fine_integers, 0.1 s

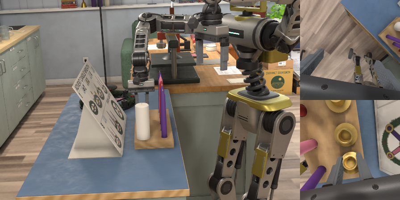R 446 -187 919, 4 9 -100, 90 -45 -1, 28. L 458 306 1204, 0 0 -100, 0 -100 0, 110. Base. Camera 1261 1358 1507, -46 -83 -30, -87 49 -4
44632,-18710,91889,-26229,-16234,-1169,2761,45751,30608,120352,31413,3,3,11000,0,0,0

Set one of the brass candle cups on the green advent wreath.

44652,-18755,93340,-26236,-16238,-1189,0,45750,30606,120355,31414,2,4,11000,-7,-5,-1
